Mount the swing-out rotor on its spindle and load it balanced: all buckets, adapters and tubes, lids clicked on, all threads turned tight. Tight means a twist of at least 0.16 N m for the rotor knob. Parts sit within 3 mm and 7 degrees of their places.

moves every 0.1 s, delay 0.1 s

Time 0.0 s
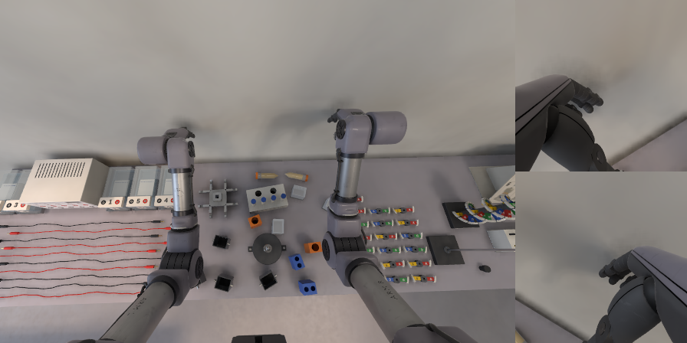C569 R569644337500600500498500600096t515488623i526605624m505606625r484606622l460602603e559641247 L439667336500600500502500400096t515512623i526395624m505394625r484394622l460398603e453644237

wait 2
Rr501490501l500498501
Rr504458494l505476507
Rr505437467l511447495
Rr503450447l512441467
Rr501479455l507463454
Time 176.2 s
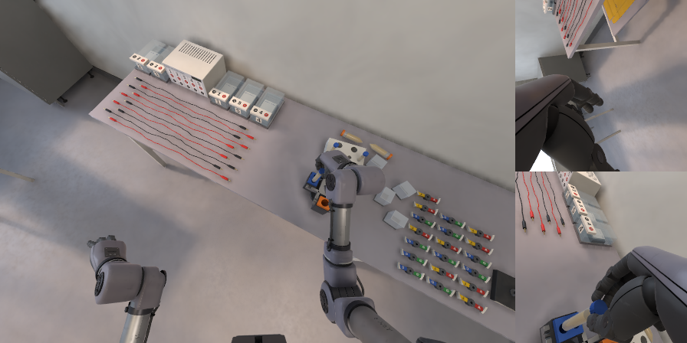C569 R559669316502600503472497596014t515532624i522561625m505561625r488543556l472540551e556651218 L389662238432564464524473407096t515512623i526395624m505394625r484394622l460398603e426633155

R500520500
R500525500
R500531500
R500532499
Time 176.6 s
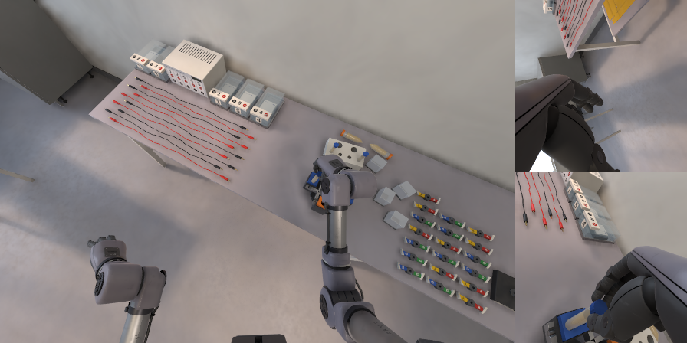C569 R559678316502600504472497596014t515532624i522561625m505561625r488543556l472540551e556651215 L389662239432564464524473407096t515512623i526395624m505394625r484394622l460398603e426633155

R500528500
R500521500
R500514500
R500507500
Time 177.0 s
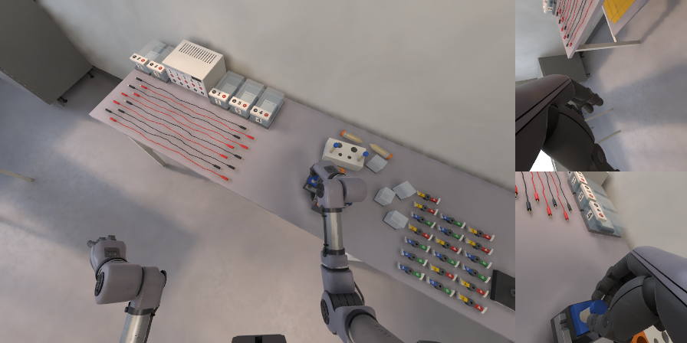C569 R560690316502600503472497596014t515532624i522561625m505561625r488543556l472540551e556651212 L389662238432564464524473407096t515512623i526395624m505394625r484394622l460398603e426633155

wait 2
R500501499
Rt500510497i500496499m500493497
Rt500503499i500499500m500497499
Rt500499500i500501500m500501500
hold
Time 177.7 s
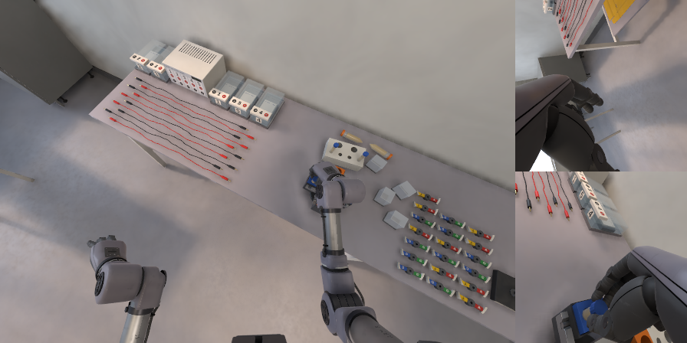C569 R560691316502600504472497596015t515530624i522561625m505561625r488543556l472540551e556651212 L389663239432564464524473407096t515512623i526395624m505394625r484394622l460398603e426633155

Ri500501500m500501500
Rt500499500i500501500m500501500
Rt500497500i500503500m500503500
Rt500495500i500505500m500505500
Rt500497500i500503500r500500501l500500501
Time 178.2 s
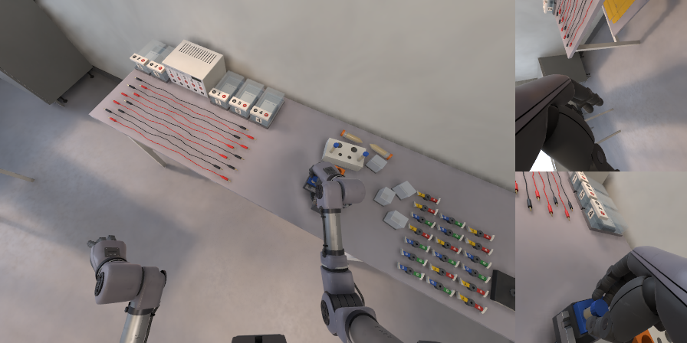C569 R560691316502600504472497596021t515528624i522564625m505564625r488543556l472540551e556651212 L389662238432564464524473407096t515512623i526395624m505394625r484394622l460398603e426633155

Ri500502500r500499505l500499504
R500499500r500497506l500499504
R501493501r500498507l500499505
R503486504t500499500i500502500m500502500r500499505l500499504
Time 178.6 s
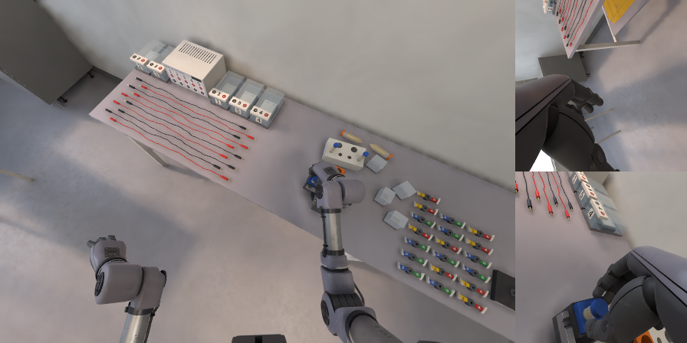C569 R560691316502600504472497596027t515526624i522567625m505568625r489540561l473539555e556651212 L389662238432564464524473407096t515512623i526395624m505394625r484394622l460398603e426633155

R511481517499501500500t500497500i500504500m500504500l500499504
R521483531499502500500r500500502
R530489545499503501500
R535497551499503501500
